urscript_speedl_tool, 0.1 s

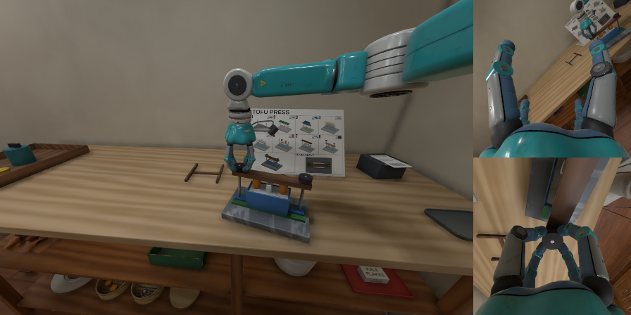R 10 211 413, 1 100 1, -74 1 -67, 28, tips 0 -20 123, 20 0 123, 0 22 123, -20 0 124. L -411 -30 -30, 38 7 92, 93 -5 -38, 126, tips 0 73 123, 73 0 123, 0 -73 123, -73 0 123. Base. Head -31 24. Camera 359, 0 41 91, 100 0 0

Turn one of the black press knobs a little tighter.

speedl(in_tool([0.000, 0.000, 0.000, 0.00, 0.00, 0.00]), a=5) # right
rq_move(226) # right
set_thumb([0.000, -0.056, 0.021]) # right
set_index([0.080, 0.000, 0.035]) # right
set_middle([0.005, 0.085, 0.035]) # right
set_ring([-0.091, 0.000, 0.040]) # right
speedl(in_tool([0.000, 0.000, 0.000, 0.00, 0.00, 0.00]), a=5) # left
rq_move(0) # left
set_thumb([0.000, 0.000, 0.000]) # left
set_index([0.000, 0.000, 0.000]) # left
set_middle([0.000, 0.000, 0.000]) # left
set_ring([0.000, 0.000, 0.000]) # left
set_base([0.000, 0.000, 0.00])
set_head([0.00, 0.00])
